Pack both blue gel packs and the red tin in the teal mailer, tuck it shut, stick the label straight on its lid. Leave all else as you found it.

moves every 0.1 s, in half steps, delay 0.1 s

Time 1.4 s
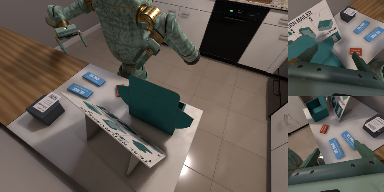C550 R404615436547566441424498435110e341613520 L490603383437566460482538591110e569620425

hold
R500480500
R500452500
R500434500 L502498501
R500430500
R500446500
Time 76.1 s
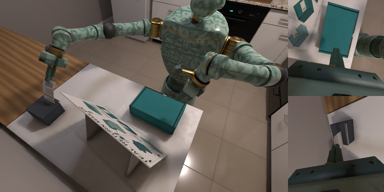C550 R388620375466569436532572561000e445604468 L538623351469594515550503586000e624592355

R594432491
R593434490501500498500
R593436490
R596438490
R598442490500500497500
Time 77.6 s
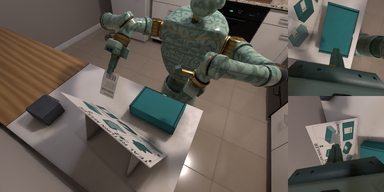C550 R468604370465570438535571561000e450588463 L538623351469594515550503586000e624592355

R607538489
R607538492
R606538493500500500500
R604538492
R606536490
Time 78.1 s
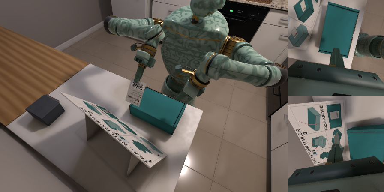C550 R496615368465571439535571561000e459587447 L538623351469594515550503586000e624592355

R599534492
R561522497
R521506500
R502498501
hold
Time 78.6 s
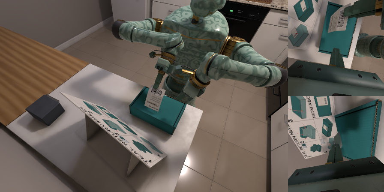C550 R515622366465571439535571561000e470587435 L538623351469594515550503586000e624592355

hold
R499500502500502500500
R500510506
R502530510
R507544516 L482508511
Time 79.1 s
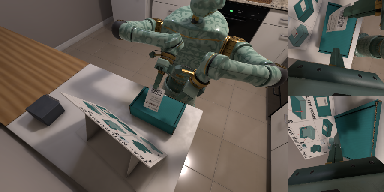C550 R515623367464571439536571561000e470587434 L538623351469594515550503586000e624592355

R513546527 L453526531
R516546530e502512494 L431538544
R515548529 L426540547
R513550522 L435544542500500500500
R510554516e504514493 L447552534
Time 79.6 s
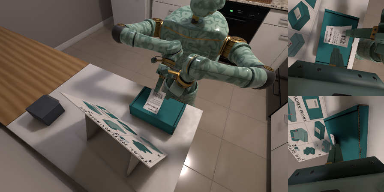C550 R518635373464571439536571561000e470592433 L525631359469594515551502586000e613596356

R507544511e505506494 L461556524
R503520505e501498498 L472558518
Re501502498 L483544514
L493522505
hold
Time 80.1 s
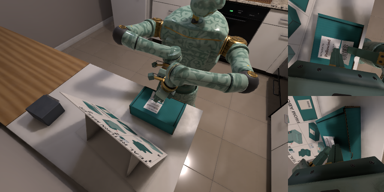C550 R519643374464569438536572560000e471593432 L515645365470594515551502586000e604603357

hold
hold
L500500500
L500506500
L500510500
L500510500500498500500
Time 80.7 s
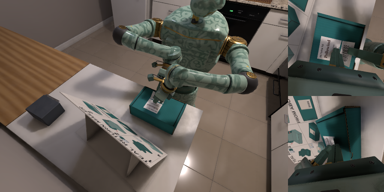C550 R519643374463569438535572559000e471593432 L515646365469594515551503586000e604604357

L500510500
L502512501
R500500500500500500500 L500500500
L502500501
hold
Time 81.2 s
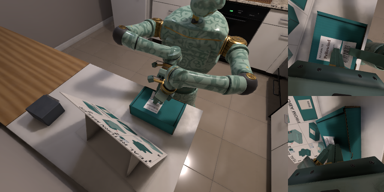C550 R519643374463569437535573559000e471593432 L515648365469594515550503587000e604605357

hold
hold
hold
R501496498499500502500 L502502501
R501492496496500502515 L502504501
R501490493e504482501
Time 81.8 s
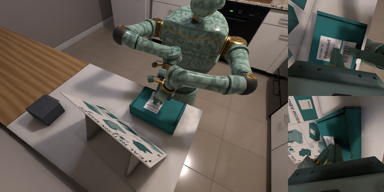C550 R519643374463568437535573559000e471592432 L515648365469594515550503587000e604605357

R501490498
R509482511 L499504502
R519468527
R524450536
R526438541
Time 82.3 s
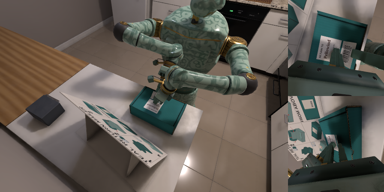C550 R521638376463567436534574558016e473587432 L515648365469594515550503587000e604605356

R526430541 L500494500
R523430538 L503486500501502498530
R515454526501500498500 L512484495
L523494488
R500498500500502500500 L518510489
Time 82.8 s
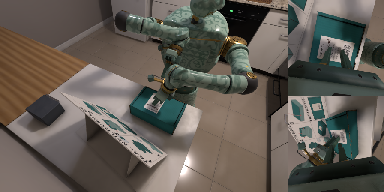C550 R526623386463568436534574558016e476576435 L516646365470594516551502586030e605604356

L507518495
L502512501
hold
L500494500
L493486505
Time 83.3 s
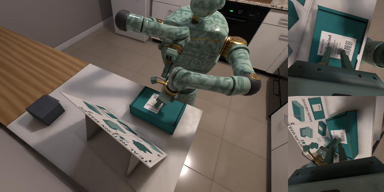C550 R526623386463568436535574558016e476576435 L518648363469594515551502586031e608605356

L459486526
L430494545
L443508536
L478518513
hold
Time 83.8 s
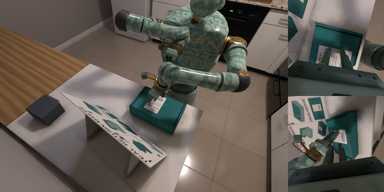C550 R526623386463568436535574558016e476576435 L508647369470594516551501586030e597604359

hold
L502496501
L502486501500500500540
L502484501500500500540
L500490503500500500540
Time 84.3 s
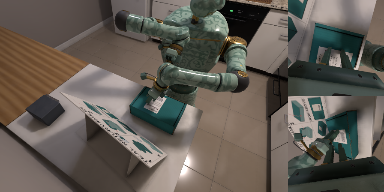C550 R526623386463568436535574558016e476576435 L508647369470594516551502586032e597604359

L499498502500500500521
L500500500
hold
L502500501
L502510501
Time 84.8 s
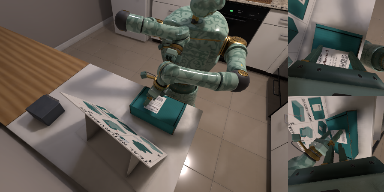C550 R526623386463568436535574558016e476576435 L508646369470594516551502586084e597603359

L500518500
L500514500
L502504501
L502496501
L507486498
